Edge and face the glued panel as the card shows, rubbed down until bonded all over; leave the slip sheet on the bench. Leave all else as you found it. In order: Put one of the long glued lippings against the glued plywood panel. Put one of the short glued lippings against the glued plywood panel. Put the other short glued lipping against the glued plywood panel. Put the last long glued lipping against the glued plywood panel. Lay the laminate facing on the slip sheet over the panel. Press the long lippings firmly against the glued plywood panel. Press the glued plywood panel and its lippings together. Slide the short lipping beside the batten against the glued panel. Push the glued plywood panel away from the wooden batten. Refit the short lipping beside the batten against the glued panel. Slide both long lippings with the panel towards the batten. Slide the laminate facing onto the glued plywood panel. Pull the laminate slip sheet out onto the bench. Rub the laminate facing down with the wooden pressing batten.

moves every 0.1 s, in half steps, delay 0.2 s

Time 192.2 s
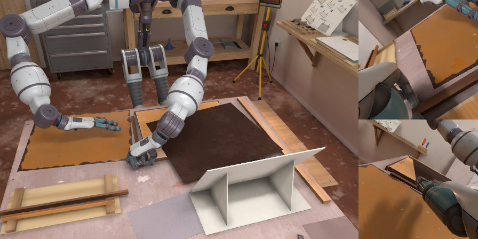C535 R405729534528595513593469519032t572628592i538677619m506684633e315621593 L462729487497600497597504525003t524459632i527427635m509446579e525644592

Rm500507492 L500500500
L500498500
L501496502
R500500500 L501492502
Rm500500499 L500490500
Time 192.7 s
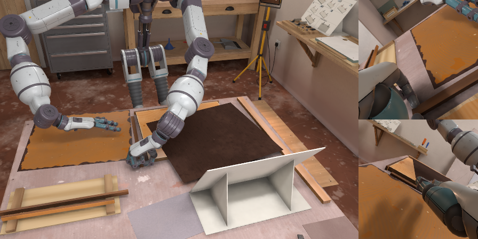C535 R405729534528595513593469519034t572628592i538677619m506687629e315621593 L462729487497600497597504525003t524459633i527427635m509444578e526644592

hold
Rm500499500
Rm500505493
hold
L500492500
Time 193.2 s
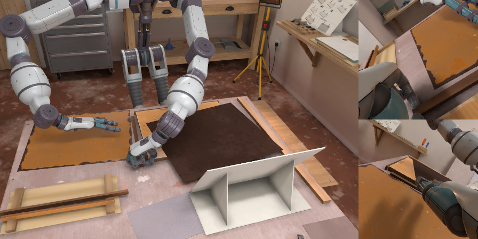C535 R405729534528595513593469519032t572628592i538677619m506683634e315621593 L462728487497600497597504525003t524459633i527427636m509444578e526643592

L500488500
L501488502e510488497
Rm500499500 L501490502e509490495
Rm500504495 Lt502482491i504518489
hold
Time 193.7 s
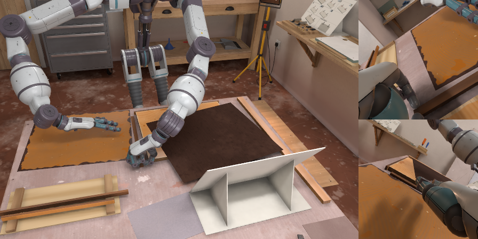C535 R405729534528595513593469519032t572628592i538677619m506683633e315621593 L462727487497600497597504525003t525459634i527427636m509444578e527642592

hold
L501492502
Rm500499500 L501488502
hold
Rm500504494
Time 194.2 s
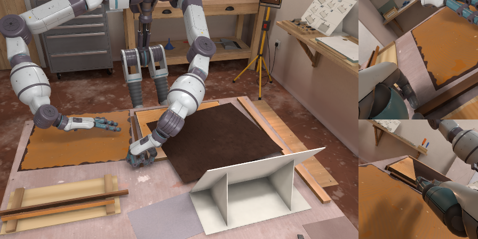C535 R405729534528595513593469519033t572628592i538677619m506685631e315621593 L462727487497600497597504525002t525458634i527427637m509444578e528642592

hold
hold
R509494504498504505500 Lt500491496i502510495
R517488507499506514500m500499500 L500494500t500501500i500501500
R529480507496510522500m500504495 L501498502i500499500
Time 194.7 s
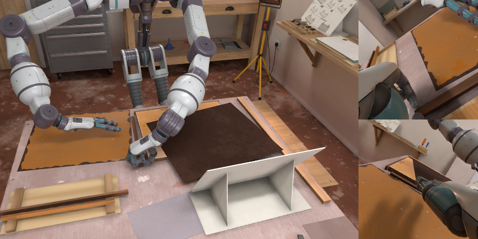C535 R405728534527595513594471518033t572628592i538677619m506686631e315620593 L462727487497600497597504525002t525458634i527427637m509444578e528642592

R537476510495514530500 L501504502
R543472509496516531500 L499514503t500503500i499494500m500501506
R542470507495516532500 L500512500t499506499i499493499m500501507
R542470507494516531500m500499500 L500508500t499507500i499492499m500500507
R545472508494516531500 Lt500504499m500500507
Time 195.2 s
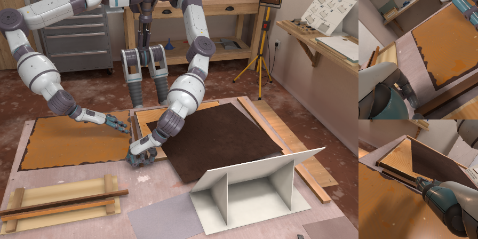C535 R415722536499600506600501505033t572628592i538677619m506686630e314614591 L462728487497600497597504525008t524462633i526422636m509445584e527642592

R543474509495516530500m500499500 L500500500t500502500m500500507
R539478504496514527500m500507492 Lm500501506
R526488502496510518500
R517500502498506510500
R510508502 Li500501500
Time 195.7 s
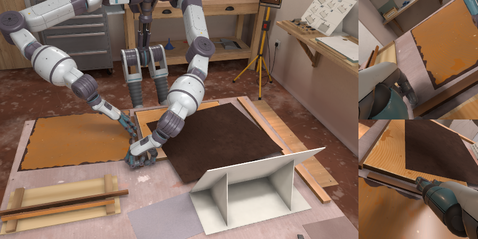C535 R423716538477597504597524493034t572628592i538677619m506686630e318617586 L462728487497600497597504525013t524465633i526418636m509446593e526643592

R508512502m500500499
R506514503
R505514502m500499500
R505514502m500505493 L500500500
R505512502
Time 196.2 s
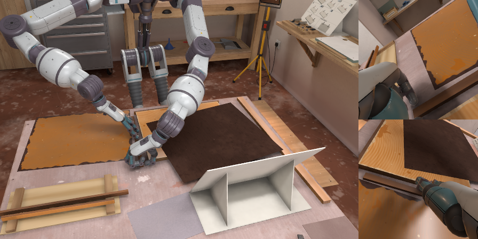C535 R425720538476597504597524492032t572628592i538677619m506683633e320620585 L462728487497600497597504525013t524466633i526419636m509446593e526643592

R508512502m500507491
R511510503m500505493
R513506502m500504493
R513500502m500504493
R515500503m500506491
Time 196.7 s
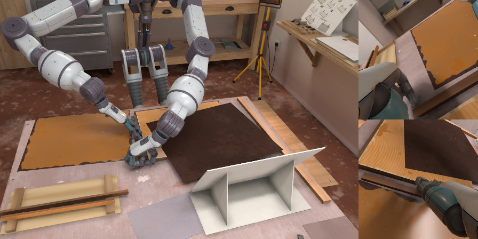C535 R428721539477597504597523492033t572628592i538677619m506685631e321622584 L462728487497600497597504525013t524466633i526419636m509446593e526643592

R518502504499498503500m501507489
R520502503m502507488e511504487
R521500505m503508486
R522500507m504506489
R522500507m505509488
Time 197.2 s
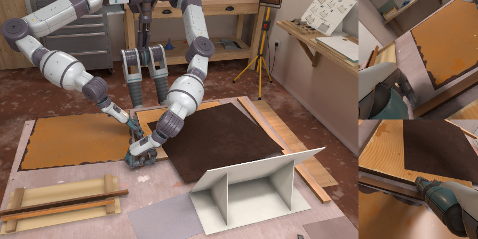C535 R430722539477597504597524491032t572628592i537677619m504684628e323622583 L462728487497600497597504525013t524466633i526419636m509446593e526643592

R522500507m505508491
R519498506m505510489
R514498506i500498502m505513486
R511498503m505509492
Ri500498502m505508494
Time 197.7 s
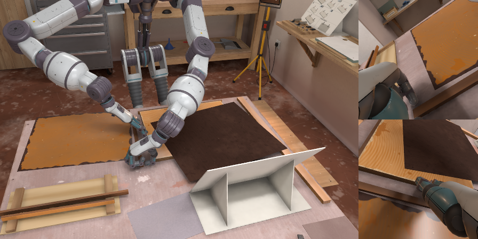C535 R434722541476597504597525491035t572628592i538677619m506689623e324624582 L462728487497600497597504525013t524466633i526419636m509446593e526643592

hold
R506498503m504505495
Ri500501500
hold
R505496502i500501499m503505494
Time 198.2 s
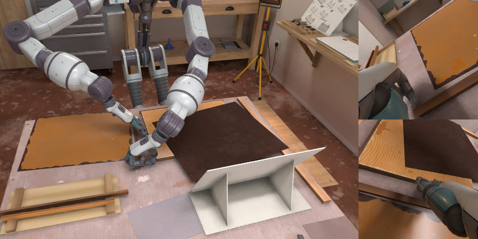C535 R434722541476597504596525491035t572628592i538677620m507690625e325625581 L462728487497600497597504525013t524466633i526419636m509446593e526643592

R503494501
R498488501m503504495
R496482500i500499500
R495472498i500499500m503504495
R496462497501498497500i500499500m501501498
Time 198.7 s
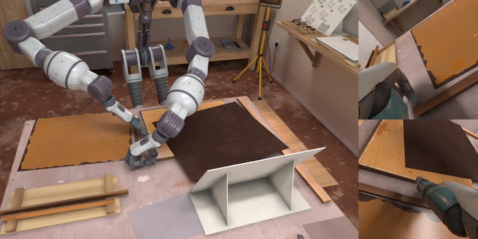C535 R433720540475597504596525492035t572628592i537674624m508692623e324623582 L462728487497600497597504525013t524466633i526419636m509446593e526643592

R502460492501498497500i500505493m498496504
R513464486502494495500m497496505
R527476474502490490500m497497504
R540490465500488487500
R546498459499486485500i500499500
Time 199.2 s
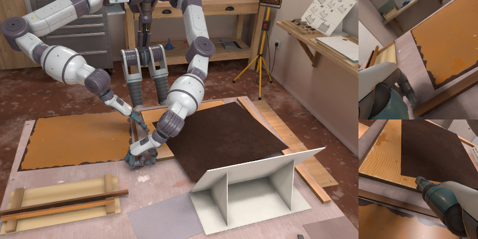C535 R436711537480598503598520497034t572628592i537674624m507691625e324621581 L462728487497600497597504525013t524466633i526419636m509446593e526643592

R549500456500484484500i501503495
R550502458500484484500
R548502458500484484500
R546500459499484485500
R544500463500486487500e540524477
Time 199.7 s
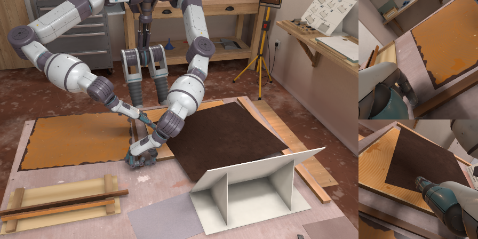C535 R450711526494600502599505511033t572628592i537674624m506690626e333630575 L462728487497600497597504525013t524466633i526419636m509446593e526643592

R533502473499490489500i500499500e531516481
R522502482499494494500i500504495
R510502493
R503498496499500498500
hold
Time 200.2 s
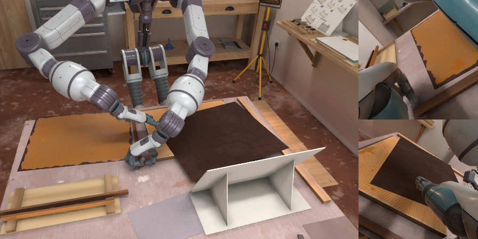C535 R458711519502600501598497520033t572628592i537674623m506690626e340634571 L462728487497600497597504525013t524466633i526419636m509446593e526643592

Ri500499500
hold
Ri500499500
Rt504498501i499500499m500499501
Rt522478514i495492507m499477517
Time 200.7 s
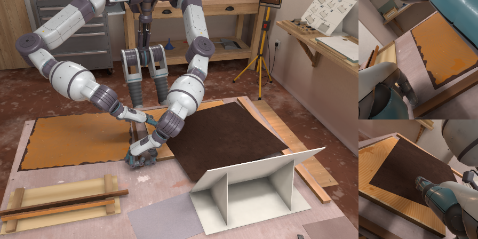C535 R458711519503600501598497520032t572628592i537671628m506690626e340634571 L462728487497600497597504525013t524466633i526419636m509446593e526642592

Rt526443536i489477517m499413526
Rt501409554i489467520m501375488
Rt449391550i491471515m503396452
Rt431412528m502451447
Rt442446506
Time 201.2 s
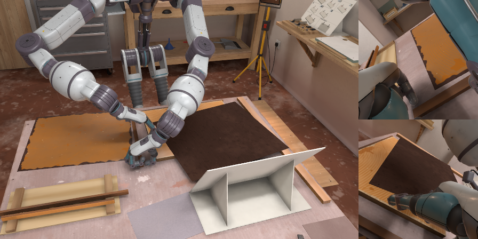C535 R458711519503600501598497520038t582541646i524635651m507565624e340634571 L462728487497600497597504525013t524466633i526419636m509446593e526642592

Rt475475496m501497491
Rt488491497m500500494
R500502500t494504500i499496501
R502504499t495510501i499493502
R501506497t498512501i499491502
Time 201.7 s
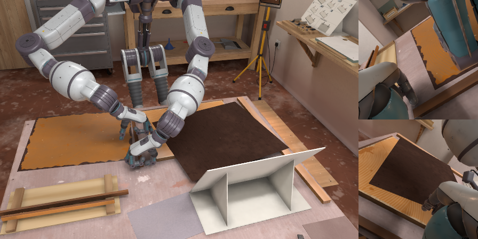C535 R458711519503600501598497520083t523488652i522629653m508554594e340634571 L462728487497600497597504525013t524466633i526419636m509446593e526642592

R499510494t500511500i500490501
R501512493t500511500i500489500
R502514492t500511500i500490500
R502514492t500510499i500490500
R502514492t501510492i500490497
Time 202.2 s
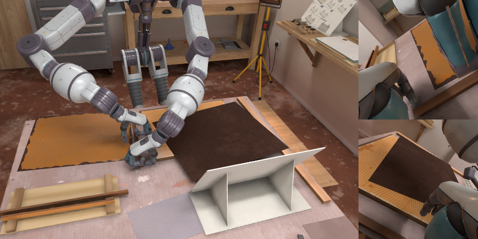C535 R458714517503600501598497520054t521508653i521611655m508555593e342636570 L462728487497600497597504525013t524466633i526419636m509446593e526642592

R501514493t502511485i501490492
R500514491t502509483i502491487
R500514491t501505488i503491484
R502514490t500506493i502491488
R502514492t500508497i502491494
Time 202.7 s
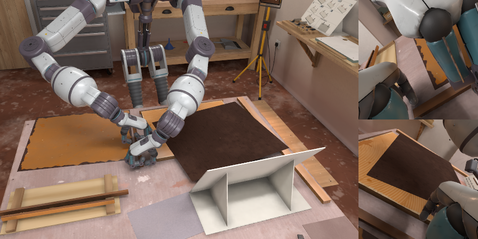C535 R459718515503600501598497520031t524523635i524593639m508555593e344638570 L462728487497600497597504525013t524466633i526419636m509446593e526642592

R501512493t500510499i501491499
R502510495t500500499i500500499
R500506496t501504499i501496498m500500497
R501504497t500495500i500497500m501500500
Rt500499501
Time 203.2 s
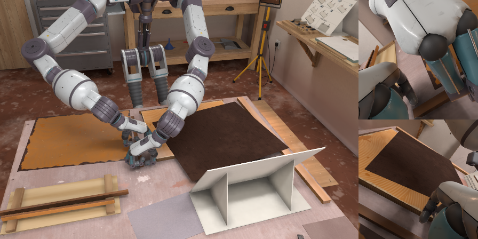C535 R459720513503600501598497520021t524530633i525587635m508555593e346640569 L462728487497600497597504525013t524466633i526419636m509446593e526642592

Rt500502501i500498501m500500501
Rt500504500
Rt500505500
Rt501503498i501495498m500500499
R498502501t500501500i500499500m500500501 Li500501499
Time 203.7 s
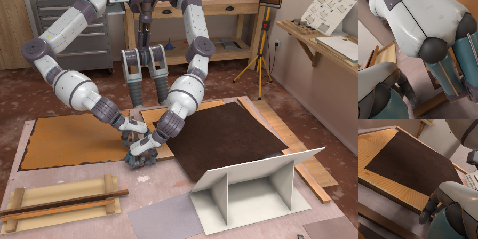C535 R459720513503600501598497520016t524532633i526582635m508555593e346640569 L462728487497600497597504525013t524466633i526419636m509446593e526642592

R498506501t500502500i500499500m500500501 Lt500497499i500503499m500500498
R500512500500498500500t500503500i500497500m500500499 L499502503t500499500i500501500m499500500
R499516498t499500500i500500501m500499500 Lt500498499i500502499m500500499
R499518498t500501500i500499500m500499500 L499502503t500500501i500499500m500500501
R500518500i500502500m500500501 L500502500m500500501
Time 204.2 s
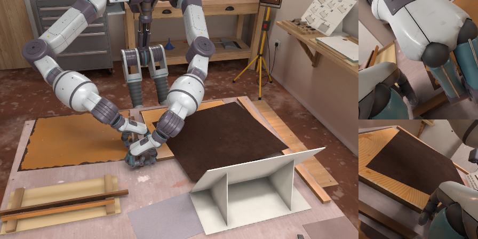C535 R459723513503600501598497520011t524535633i526579635m508554592e346641570 L462728488497600497597504525010t524464633i526421635m509446592e527643592

R501516502
R500514500 L500502500
R499512498 Lt500500499
R500510500 L500502500
R500506500
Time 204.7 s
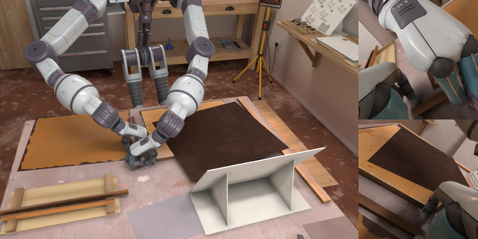C535 R459727513503600501598497520011t524536633i526580635m508554593e348643570 L462729488497600497597504525011t524464634i526420635m508446593e526643592

R500506500
R500506500
R500504500
R500502500
hold
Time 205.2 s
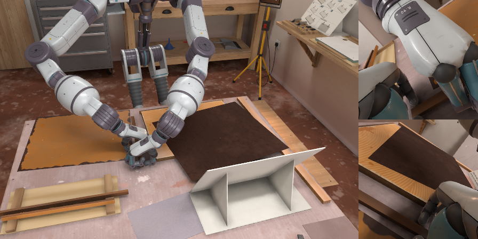C535 R459729513503600501598497520011t524536633i526580635m508554593e348644570 L462729488497600497597504525011t524464633i526420635m508446593e526643592

hold
Rt500502500i500499500 Lt500499500i500501500
Rt500505500i500496500 Lt500496500i500504500
hold
Ri501496500 Li500504500
Rt500502500i501496500 Lt500498500i500504500
Ri500501500 Lt500503500i501504500
Rt500498500i499500500 Li500501500
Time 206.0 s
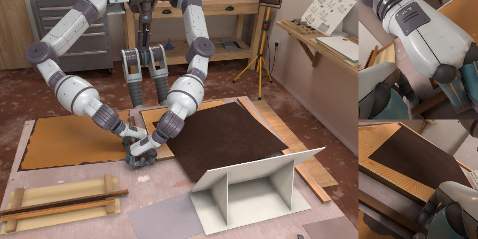C535 R459729513503600501598497520004t524541633i527577635m508554593e348644570 L462729488497600497597504525005t524461633i526424635m508446593e526643592

Rt501504497i501494497m500500498 L500502500t501495498i501504498m500500498
Rt501510494i502487494m500499496 Lt502487495i502510494m500501496
Rt502515493i503484492 Lt502483493i503515492
Rm500500496 Lm500500496
Rt501515494i503484492m500500496 Lt501485493i502515492m500500496
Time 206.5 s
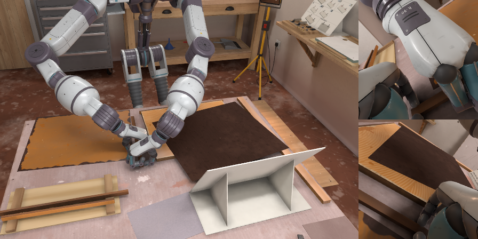C535 R459729513503600501598497520002t525542632i527575635m509554590e348644570 L462729488497600497597504525002t525459632i527426634m508446589e526643592

Rm500500496 Lm500500496
Rm500500496 Li503516492m500500496
Rm500500496 Lt502485493m500500496
hold
Rm500500496 Lm500500496
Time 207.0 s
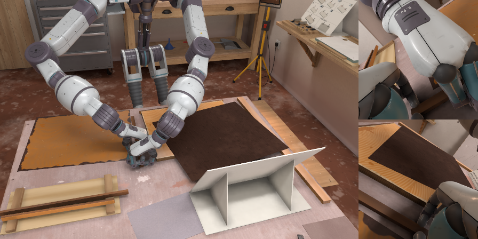C535 R459728513503600501598497520001t524543632i527575635m509554584e348644570 L462729488497600497597504525002t524459632i527426635m509446584e526643592

hold
hold
R499496498t502514493m500502498 L500496500m500498499
R499490498 L500490500
R499486498 L500486500
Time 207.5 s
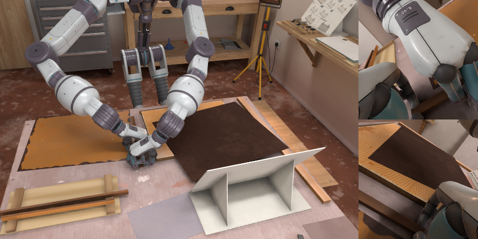C535 R459728513503600501598497520001t524543633i526575636m509554579e348644570 L462729488497600497597504525002t524459633i527427635m509446579e526643592

R499482498e495486496 L500482500
R500482500
Lt502482491i504518490
Rt502516492i504481489
hold
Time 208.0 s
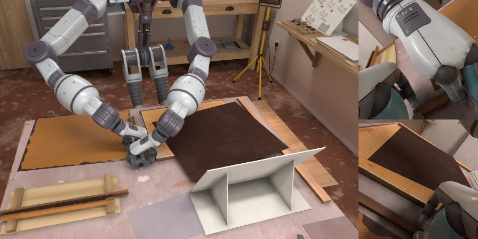C535 R459727513502600501598497521002t525543633i526575636m509556578e347642570 L462727487497600497597504525003t525459633i527427636m509444579e528642592

L501492502
R498488501 L501490502
R498484501 L499486503
hold
hold
hold
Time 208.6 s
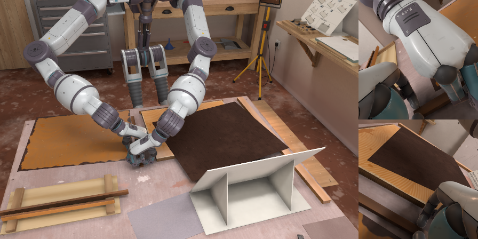C535 R459727513502600501598497521001t525544634i527575637m509556578e347642570 L462727487497600497597504525002t525458634i527427637m509444579e529642592

hold
R500484500 L499486503
R500482500 L499484503
hold
Rt501510496i502489495 Lt501488495i502510495
R502504504
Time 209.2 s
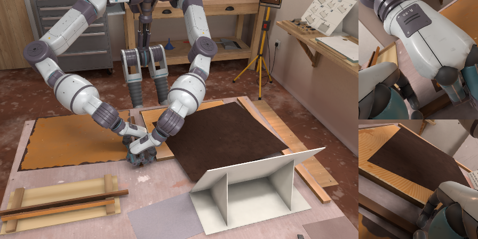C535 R459724512503600501598497520000t526551629i528566632m509556578e347641569 L462724487497600497597504525000t525451630i529436631m509444579e529641592

Rt498496504i499501504m500498515 Lt499502503i499498504m500501514
Rt498499503i499499503 Lt499499502i499499503
Rt500501500i500498499m500500511 Lt500500501i500499501
Rt501510495i502490494m500501499 Lt501492496i502507496m500499500
Rt502511495i502490494m500499496 Lt501490494i502510494m500500497
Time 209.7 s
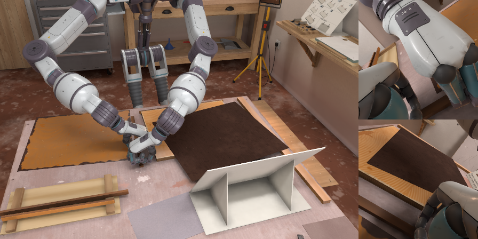C535 R459725513503600501598497520000t524549633i528566636m509553592e347641569 L462725488497600497597504525000t524451633i528434635m509446591e529642592

R500492500t501506498i501494497m500500496 L500494500t500497497i500503497
R500482500t500499500i499500500m500500496 L502484499t500508500i499491500m500501501
R500468500t500499500m500500496 L502470499t500516503i498484501m500500503
R497458504500504500500m500500496 L500460500t500515502i498484502
R493452513501512502500m500501497 L500456500t500509501m500500502
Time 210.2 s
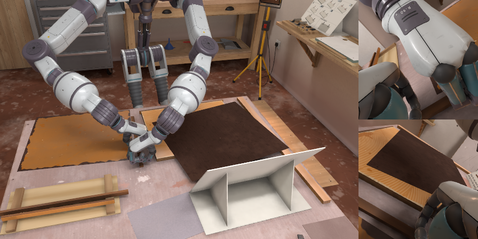C535 R459722513503600501598497520000t524550632i528566635m509554587e346640569 L462722488497600497597504525000t524453632i528431634m509446590e532641592

R489452522499522503500m500501499 L500460500i499497500
R483458532499532503500m500500501 L498470501
R480466535499536503500 L500480500
R486474528499530503500
R492482518500518500500
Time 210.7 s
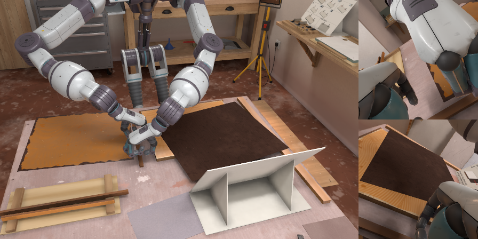C535 R456710519501600500600499501000t524549632i528566635m509555584e335631574 L462713488497600497597504525013t524466633i526418635m509446593e536638592

R498492508500508500500
hold
R500500500m500500501
hold
L500498500500498500500 B499501499
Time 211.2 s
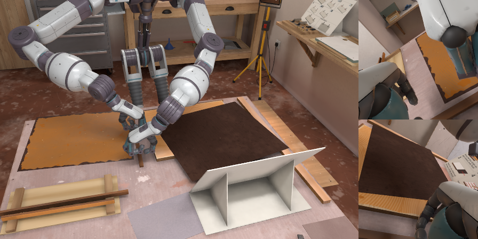C535 R454707522500600500599500489000t524549632i528566635m509554585e331629576 L462712488497600497597504525013t524466633i526418635m509446593e536638592

B494505492
B485512480
L498496505 B475520468
R499492507499500498500 B467527458
R500492509 B462532452
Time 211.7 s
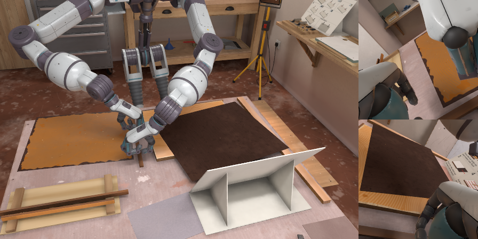C535 R447708529499600501599501484000t524549632i528566635m509554585e328629590 L453713494496600498598504520013t524466633i526418635m509446593e533638595

B461533449
B463531451
B468527457
B475522467
B483514479
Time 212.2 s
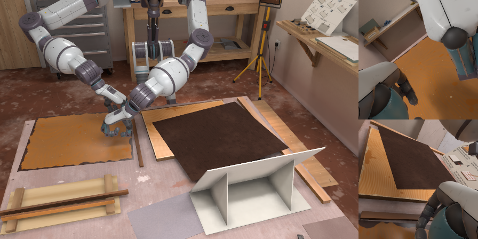C535 R427707559500600500594500466000t524549632i528566635m509554585e320629640 L427712524496600498600504502013t524466633i526418635m509446593e523638607

B493505491
hold
hold
hold
hold
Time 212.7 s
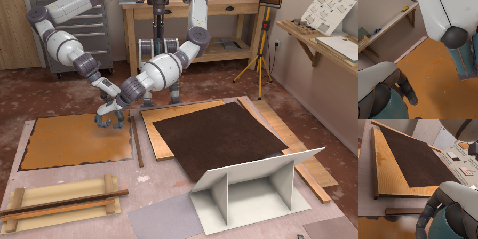C535 R424707565500600500593500463000t524549632i528566635m509554585e320629650 L422712530496600498600504498013t524466633i526418635m509446593e522638610

hold
hold
hold
hold
hold
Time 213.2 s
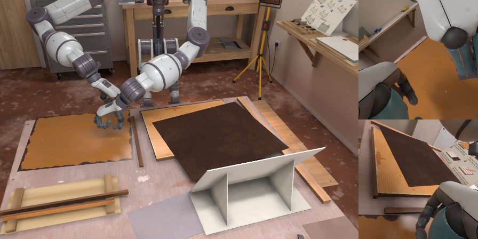C535 R424707565500600500593500463000t524549632i528566635m509554585e320629650 L422712530496600498600504498013t524466633i526418635m509446593e522638610

Rt501502500
Rt513507501i499506504m500501504
Rt539522498i497549514m498508539
Rt553539487i501588501m496556569
Rt545553471i509594481m497622543
